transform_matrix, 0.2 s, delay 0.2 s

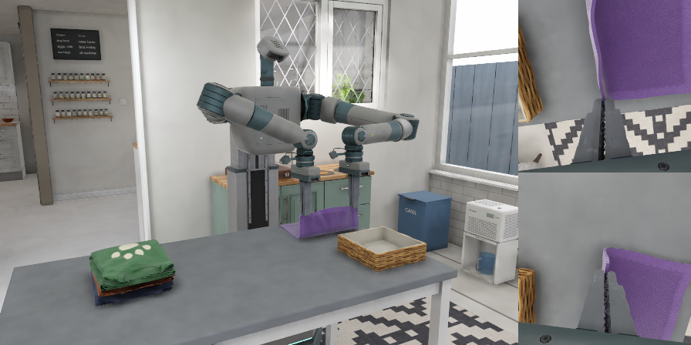R 532 -90 101, 5 0 -100, -100 3 -5, 3. L 538 119 102, 5 -1 -100, -100 3 -5, 3. Base. Camera 1744 -845 517, -89 42 -19, 43 90 -1
right matrix: -0.031 -0.998 0.047 0.532 -1.000 0.030 -0.004 -0.090 0.003 -0.047 -0.999 0.101; gripper: 0.003
left matrix: -0.029 -0.998 0.050 0.538 -1.000 0.029 -0.006 0.119 0.004 -0.050 -0.999 0.102; gripper: 0.003
base: 0.000 0.000 0.000

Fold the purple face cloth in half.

right matrix: -0.032 -0.993 0.118 0.480 -0.999 0.031 -0.009 -0.087 0.005 -0.118 -0.993 0.113; gripper: 0.004
left matrix: -0.029 -0.993 0.117 0.489 -1.000 0.029 -0.003 0.121 -0.001 -0.117 -0.993 0.113
